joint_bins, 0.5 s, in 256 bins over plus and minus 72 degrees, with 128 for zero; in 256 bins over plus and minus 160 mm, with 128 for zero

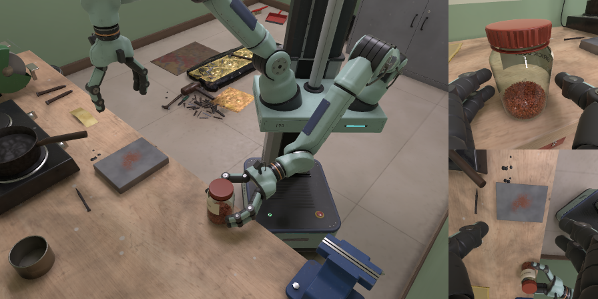R joints 68 19 37 60 -65 113 149, 406 -717 289, 0 0 -100, -72 70 0, 110, tips 0 -67 177, 15 65 178, -15 65 178. L joints -44 73 -7 87 141 47 -96, 612 -426 50, 44 -86 -26, -89 -46 0, 98, tips 0 62 177, 15 -59 178, -15 -59 178. Torso joints 493. Camera 1214 -473 835, -73 5 -68, 4 100 4

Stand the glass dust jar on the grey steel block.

128 128 128 128 128 128 128 185 128 128 128 128 128 128 128 128 128 128 128 128 128 128 128 128 141 128 122 128 128 134 128 128 134 128 128
